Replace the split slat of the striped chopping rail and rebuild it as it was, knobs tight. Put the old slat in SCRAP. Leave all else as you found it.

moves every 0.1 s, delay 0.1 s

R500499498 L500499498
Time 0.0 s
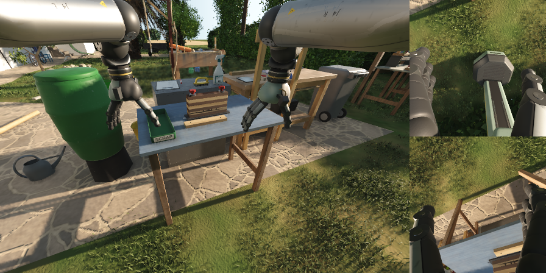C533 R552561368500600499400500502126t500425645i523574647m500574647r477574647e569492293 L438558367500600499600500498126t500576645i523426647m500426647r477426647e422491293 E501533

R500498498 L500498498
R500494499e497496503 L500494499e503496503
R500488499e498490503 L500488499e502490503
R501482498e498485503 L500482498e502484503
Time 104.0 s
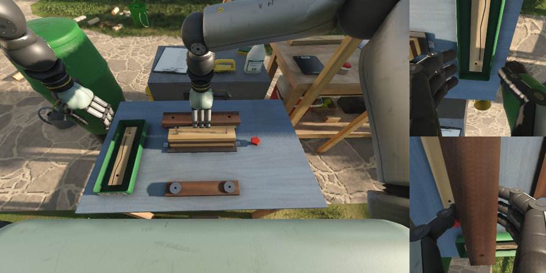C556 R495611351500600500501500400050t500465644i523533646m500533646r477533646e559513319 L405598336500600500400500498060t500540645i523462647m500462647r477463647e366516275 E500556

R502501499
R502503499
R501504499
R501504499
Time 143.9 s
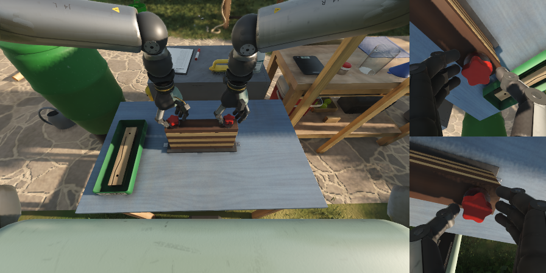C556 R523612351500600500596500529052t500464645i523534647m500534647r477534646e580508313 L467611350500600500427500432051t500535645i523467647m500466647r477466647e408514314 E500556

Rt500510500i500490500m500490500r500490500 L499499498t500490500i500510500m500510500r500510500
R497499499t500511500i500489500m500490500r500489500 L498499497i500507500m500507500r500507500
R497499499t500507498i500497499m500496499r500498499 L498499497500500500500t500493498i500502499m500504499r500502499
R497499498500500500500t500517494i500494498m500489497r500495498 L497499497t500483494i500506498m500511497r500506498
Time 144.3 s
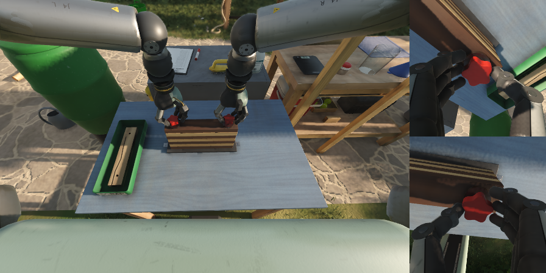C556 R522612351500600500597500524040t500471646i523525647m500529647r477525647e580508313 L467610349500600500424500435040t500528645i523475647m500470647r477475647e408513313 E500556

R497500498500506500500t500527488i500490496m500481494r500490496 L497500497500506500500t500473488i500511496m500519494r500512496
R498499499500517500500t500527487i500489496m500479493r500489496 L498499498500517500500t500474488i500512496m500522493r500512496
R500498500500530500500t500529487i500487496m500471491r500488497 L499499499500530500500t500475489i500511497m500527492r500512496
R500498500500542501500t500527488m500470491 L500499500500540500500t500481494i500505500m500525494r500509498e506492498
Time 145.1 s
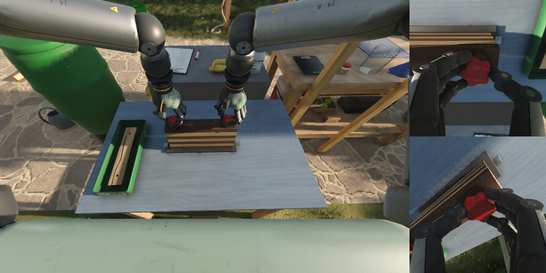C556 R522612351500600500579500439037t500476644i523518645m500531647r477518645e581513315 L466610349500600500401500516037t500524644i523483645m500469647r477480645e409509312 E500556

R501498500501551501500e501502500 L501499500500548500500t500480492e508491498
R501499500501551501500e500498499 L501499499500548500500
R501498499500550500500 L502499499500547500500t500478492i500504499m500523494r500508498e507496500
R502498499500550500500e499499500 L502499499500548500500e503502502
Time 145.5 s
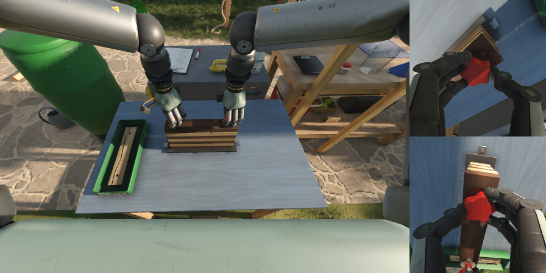C556 R522612352500600500514500401037t500476644i523518645m500531647r477518645e582515316 L466610350500600500437500577037t500524644i523483645m500470647r477481645e411505310 E500556

R502499499501549500500 L503499498500548500500t500475490i500505498m500525493r500509497
R502499498501550500500e500500500 L503499498501548500500t500472488i500507498m500526492r500511496e503502503
R502498498500550501500e499497499 L503499497501547500500t500471487m500527492
R501499498500551500500 L503499497500548500500
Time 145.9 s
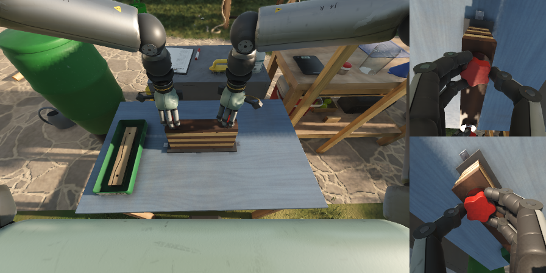C556 R523612351500600500442500418037t500476644i523518645m500531647r477518645e583515315 L466610350500600500503500600037t500524644i523484644m500470647r477481645e412505310 E500556

R501499497500552500500e500503501 L504499496500549500500e503503503
R501498497501552500500e499499500 L503499496500549500500e501505504
R501499497500544500500 L503499495500542500500
R501499497500529500500 L503499495500528500500
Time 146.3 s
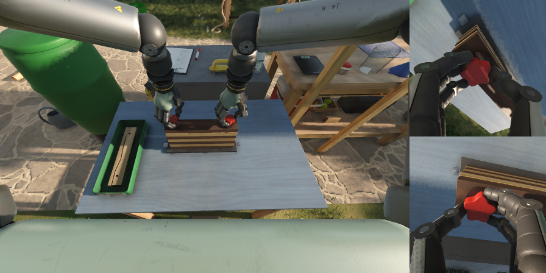C556 R523612351500600500402500480037t500476644i523517645m500530647r477518645e584515315 L467611350500600500568500574036t500524644i523484645m500470647r477481645e412504310 E500556

R501498497500521500500 L502499495500520500500
R501499498500493500500 L501499498500493500500
hold
hold
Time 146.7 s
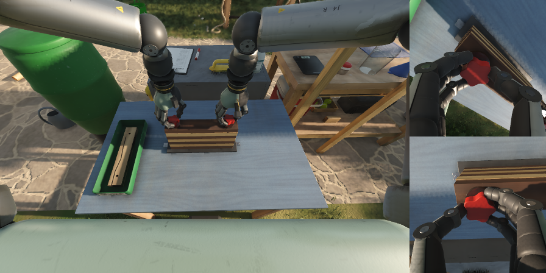C556 R523612351499600500401499489037t500476644i523518645m500531647r477517644e585517315 L467611350499600500574500567037t500524644i523484645m500470647r477481645e413504310 E500556

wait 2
R500499498t500516494i500494498m500483496r500495498 L500498497t500484494i500503498m500516496r500507498
Rt500502500i500499500m500498500r500499500 Lt500498500i500501500m500502500r500501500
R499498498t500499500i500501500m500501500r500501500 L499498496t500501500i500499500m500499500r500499500
R498498498
R498497498t500500499i500501500m500501500r500501500 L499497496t500500499i500499500m500499500r500499500
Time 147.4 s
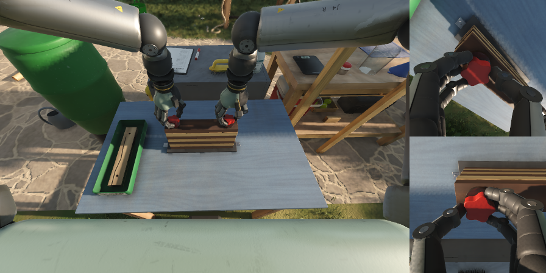C556 R523612351499600500401499489039t500475644i523519645m500532647r477518645e584516315 L467610350500600500574500567039t500526645i523484645m500469648r477480646e412504310 E500556

R498496498i500500499m500499500 L499496496t500498499
R498493498t500499499i500503500m500503500r500503500e496492498 L499493497t500500499i500497500m500497500r500497500
R499488498t500495500i500510501m500506500r500511501e495486496 L499489498t500504500i500490501m500494500r500491501
R500479498t500490500i500515501m500509499r500515501e496481493 L499479498t500509499i500484501m500492499r500487500
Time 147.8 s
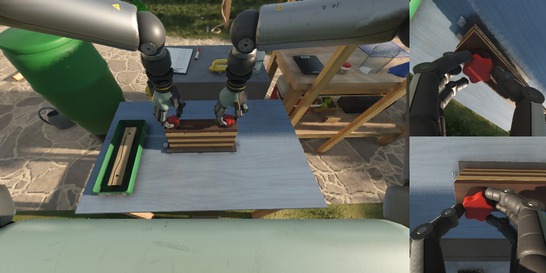C556 R522611351499600500401499489043t500471644i523520645m500532647r477519645e583515315 L466609349500600500574500568044t500529645i523482645m500468647r477479646e412503309 E500556

R501471497t500486500i500516501m500510499r500517501e498480491 L498471497t500513500i500482501m500490499r500485501
R505465492t500489501i500513501m500508500r500513501e504479487 L495465492t500511500i500485501m500491499r500487500
R511462485m500504500r500509501e509472480 L491462485m500495500
R520466475m500501500e519474475 L484467474m500499500
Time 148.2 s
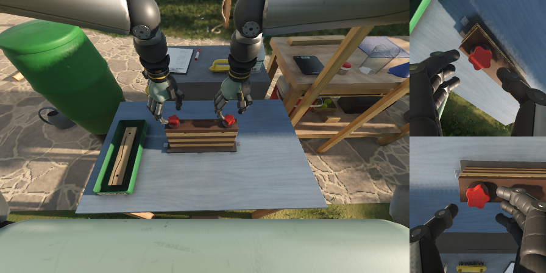C556 R523599350499600500401499488065t500460644i523537646m500543647r477536646e584506311 L465598348500600500574500568064t500539645i523464646m500458647r477464646e410497305 E500556

R526475466t500499500i500502500m500499500e529485475 L477475465i500498500m500501500r500498500
R529481462m500498500e532486471 L473482460m500502500
R529485462m500497500e529485468 L474486461i500499500m500503500
R526488467e526491472 L477489466
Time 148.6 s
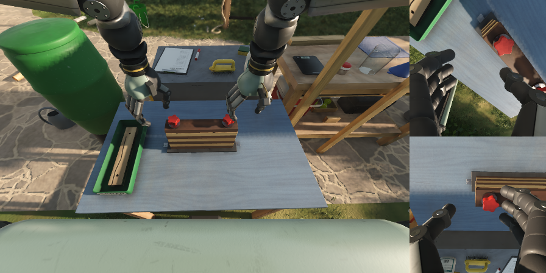C556 R533587337499600500401499488068t500458645i523540647m500543647r477541647e596496298 L456586335500600501574499568068t500542645i523460647m500457647r477460646e397492293 E500556

R520491474 L482491473
R513494483 L488494482
R508497490 L493497489
R504498496
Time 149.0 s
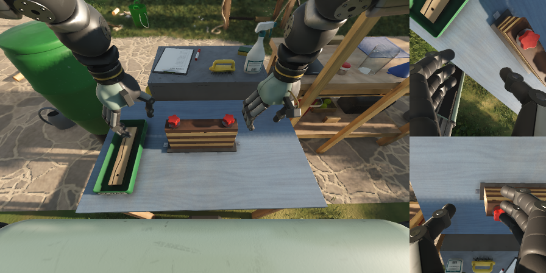C556 R542583326499600500401499489066t500458645i523541647m500541647r477541647e606494289 L448582323500600501574499568066t500542645i523459647m500459647r477460646e387492283 E500556

R501499498 L500499498
hold
hold
hold
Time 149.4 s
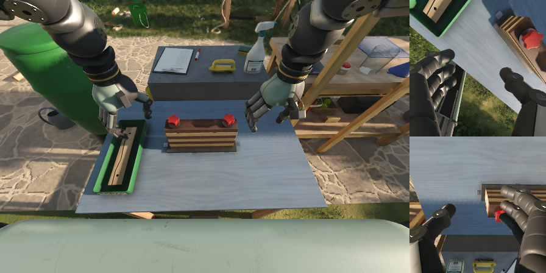C556 R543583324500600500401499489066t500458645i523541647m500541647r477541647e607494287 L447582322500600500574500568066t500542645i523459647m500459647r477460646e386492282 E500556

hold
L500500500
hold
hold
hold
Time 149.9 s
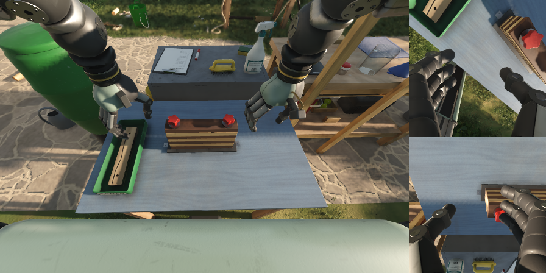C556 R543583325500600500401500489066t500458645i523541647m500541647r477541647e607494287 L447582322500600500574500568066t500542645i523459647m500459647r477460646e386492282 E500556

hold
hold
hold
hold
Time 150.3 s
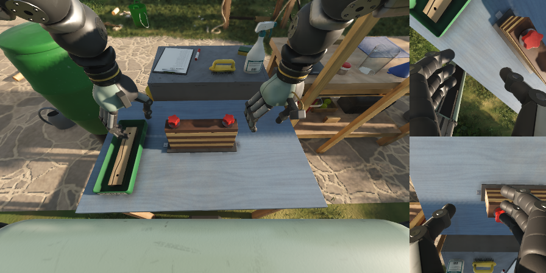C556 R543583325500600500401500489066t500458645i523541647m500541647r477541647e607494287 L447582322500600500574500568066t500542645i523459647m500459647r477460646e386492282 E500556

hold
hold
hold
hold
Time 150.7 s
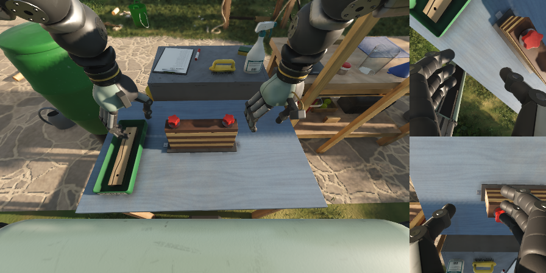C556 R543583325500600500401500489066t500458645i523541647m500541647r477541647e607494287 L447582322500600500574500568066t500542645i523459647m500459647r477460646e386492282 E500556

done
